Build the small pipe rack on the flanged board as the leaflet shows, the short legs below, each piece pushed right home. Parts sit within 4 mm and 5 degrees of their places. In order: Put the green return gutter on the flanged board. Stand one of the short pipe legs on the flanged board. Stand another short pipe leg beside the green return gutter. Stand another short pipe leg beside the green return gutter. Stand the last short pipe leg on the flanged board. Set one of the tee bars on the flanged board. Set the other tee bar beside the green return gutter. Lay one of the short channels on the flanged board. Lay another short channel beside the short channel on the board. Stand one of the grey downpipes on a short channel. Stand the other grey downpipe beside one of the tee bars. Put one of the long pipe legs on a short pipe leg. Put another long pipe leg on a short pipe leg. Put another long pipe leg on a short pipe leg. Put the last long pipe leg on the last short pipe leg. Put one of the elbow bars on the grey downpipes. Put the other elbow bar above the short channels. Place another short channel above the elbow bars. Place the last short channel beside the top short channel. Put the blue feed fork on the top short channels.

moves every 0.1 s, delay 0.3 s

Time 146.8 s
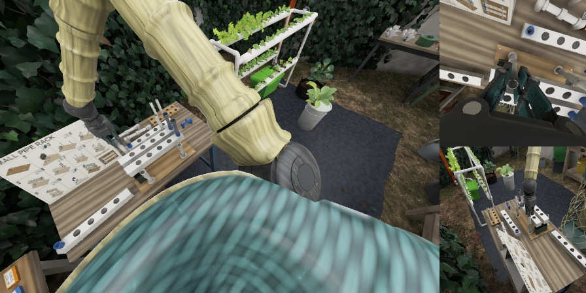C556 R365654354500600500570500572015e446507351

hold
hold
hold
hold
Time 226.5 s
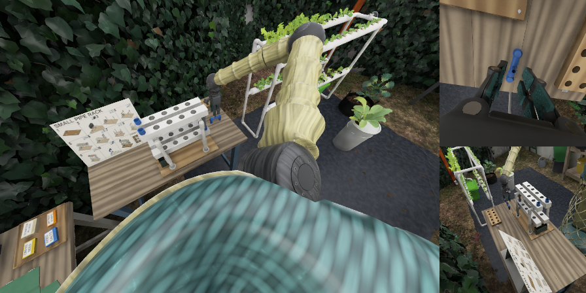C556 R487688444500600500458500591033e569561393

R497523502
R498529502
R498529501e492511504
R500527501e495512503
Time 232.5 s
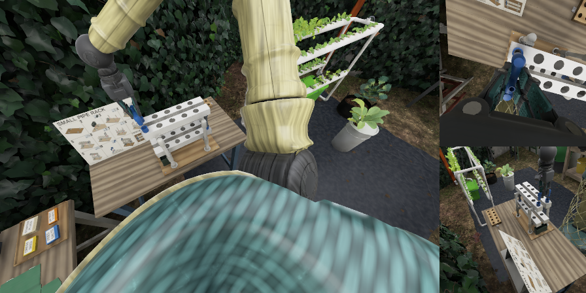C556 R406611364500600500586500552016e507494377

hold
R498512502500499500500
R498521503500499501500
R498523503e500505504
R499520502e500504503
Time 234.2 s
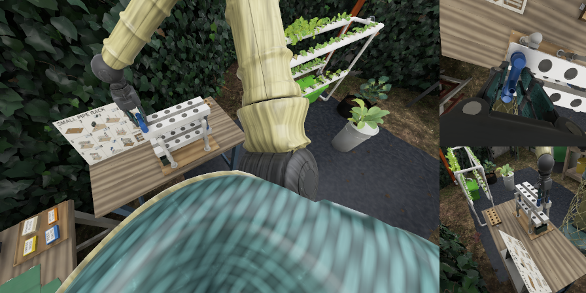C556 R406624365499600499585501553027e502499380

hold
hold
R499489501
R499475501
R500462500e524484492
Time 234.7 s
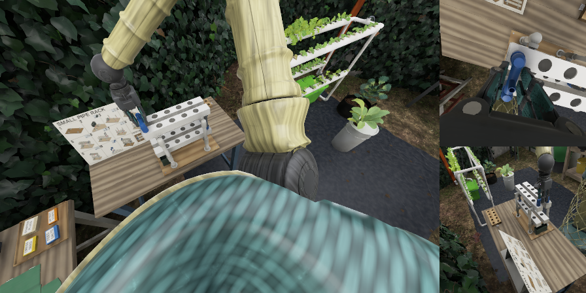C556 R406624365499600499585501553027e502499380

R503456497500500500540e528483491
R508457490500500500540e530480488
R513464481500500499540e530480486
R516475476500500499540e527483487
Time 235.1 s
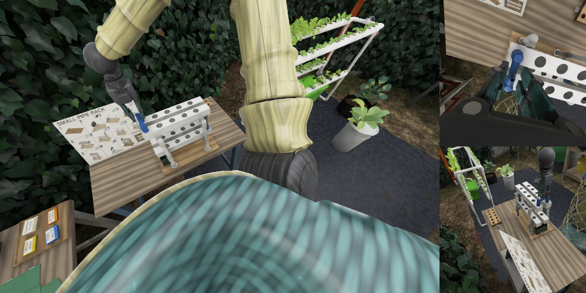C556 R406611365499600499585501552027e510493377

R516486475500500499517e524486489
R512494482e518490492
R507499489e514493495
R503501495e510495496
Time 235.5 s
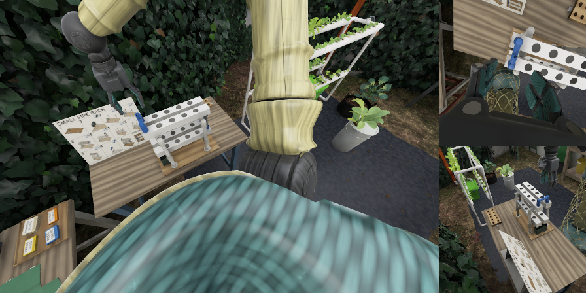C556 R412596356498600500585501553076e519487373

R501501498e509496497
R500501499e508497498
Re508497498
hold
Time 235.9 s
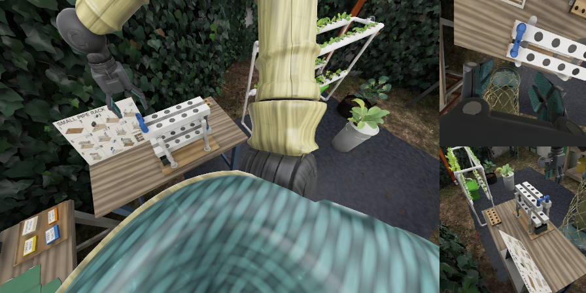C556 R416595351499600500585501552080e521485371

hold
hold
hold
hold
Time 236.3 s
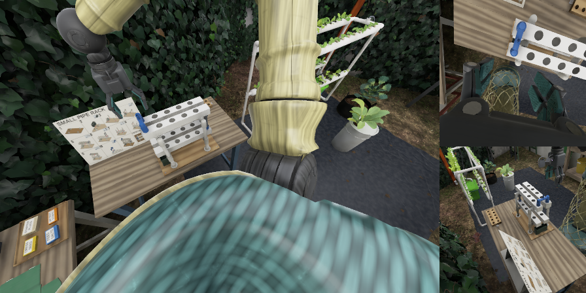C556 R416594351499600500585501553080e521485371

hold
hold
hold
hold
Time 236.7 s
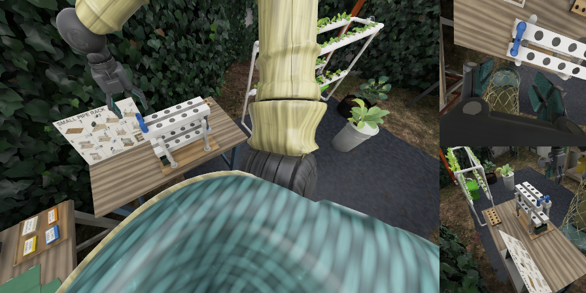C556 R416594351499600500585501553080e521485371

hold
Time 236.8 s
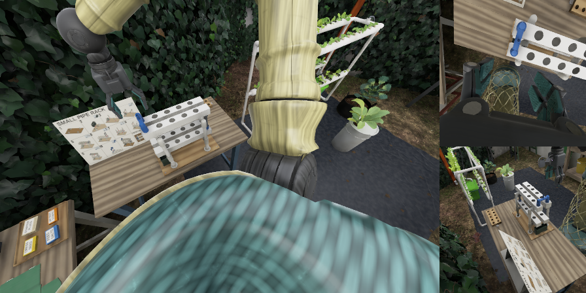C556 R416594351499600500585501553080e521485371

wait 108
R498502500
hold
hold
hold
hold
hold
hold
hold
hold
hold
hold
hold
hold
hold
hold
hold
hold
hold
hold
hold
hold
hold
hold
hold
hold
hold
hold
hold
hold
hold
hold
hold
hold
hold
done
